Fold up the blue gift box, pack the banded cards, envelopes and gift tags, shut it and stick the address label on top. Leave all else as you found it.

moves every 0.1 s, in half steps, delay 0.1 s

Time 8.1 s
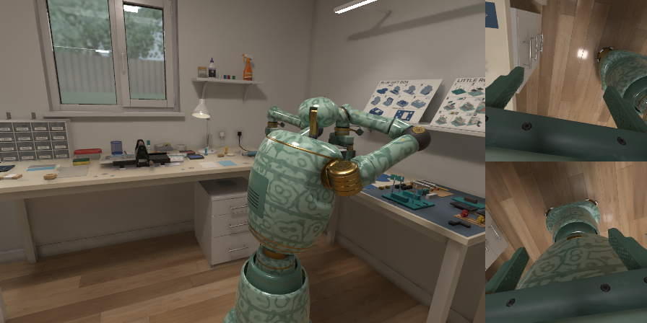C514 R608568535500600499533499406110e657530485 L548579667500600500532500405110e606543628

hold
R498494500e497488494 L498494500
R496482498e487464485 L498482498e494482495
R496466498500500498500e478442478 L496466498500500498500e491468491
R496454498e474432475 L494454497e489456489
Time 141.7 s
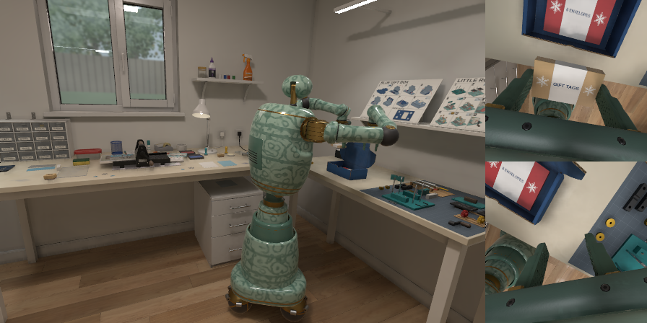C514 R686568620505599513592500461051e666536546 L653571655500600500537500407083e606507710

B504499497
B503500498
hold
B501500499
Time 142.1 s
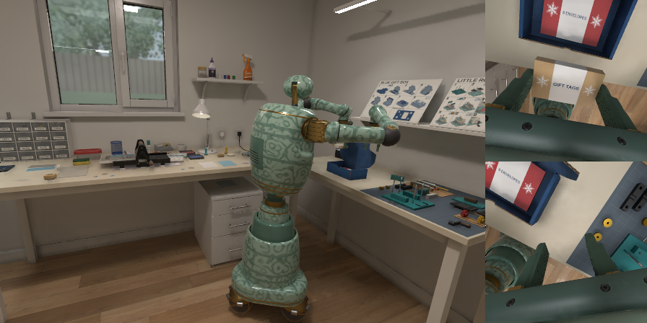C514 R687568619505599513592500460051e667536545 L655571654500600500536500407083e609507710

hold
hold
hold
hold
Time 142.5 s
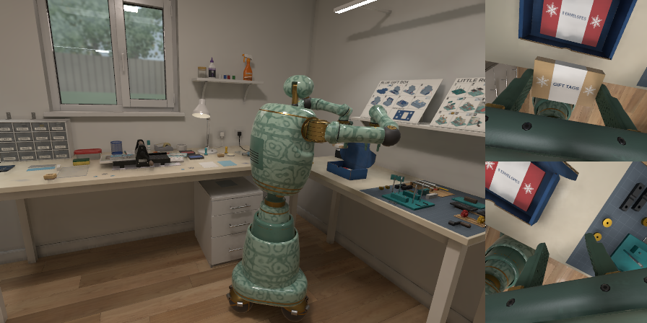C514 R687568619505599513592500460051e667536545 L655571654500600500536500407083e609507710

L509522507
L524546516
L538568526
L543582530
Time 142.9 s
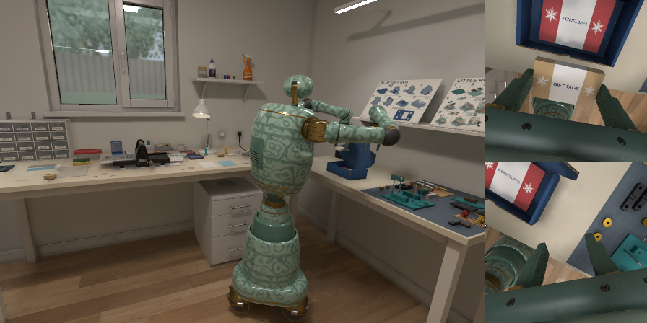C514 R687568619505599513592500460051e667536545 L659577656500600500536500407083e611511710

L545590531
L546590527500498498500
L542592522
L536592520
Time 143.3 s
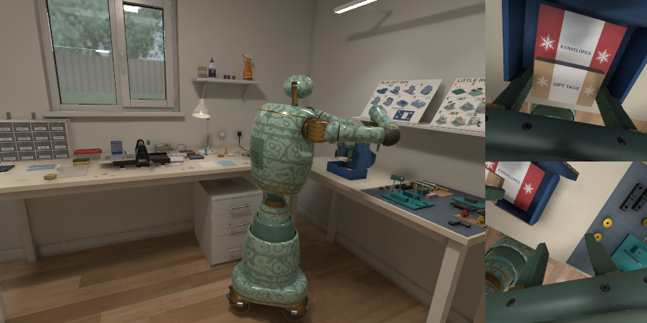C514 R687568619505599513592500460051e667536545 L669597662500600500537500407083e615525710

L525578513
L514558505500500498521
L506530503
hold
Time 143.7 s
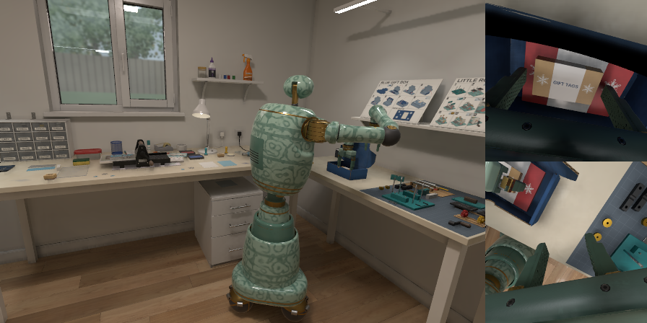C514 R687568619505599513592500460051e667536545 L673612665500600500537500407104e617537707

hold
R498498502500498500500 L498494498
R499486512496486496500 L494480497
R500472524495474489500 L490460497500500500497
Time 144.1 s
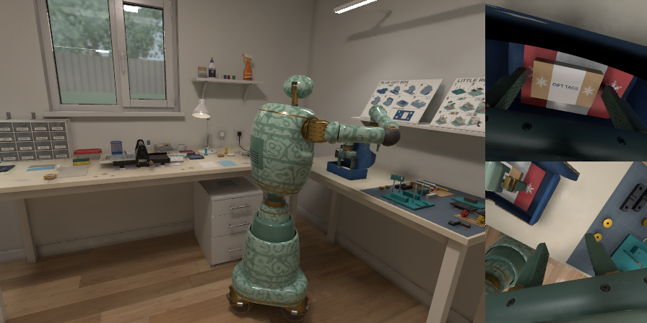C514 R687568619505599513592500462051e667536545 L673611665500600500537500407104e617537707

R500460538491462485500 L486442499
R499452546490452483500 L482432502502500496484
R501448552488446481500 L476442524505500488500
R500450556490448481500 L469460545508500481479
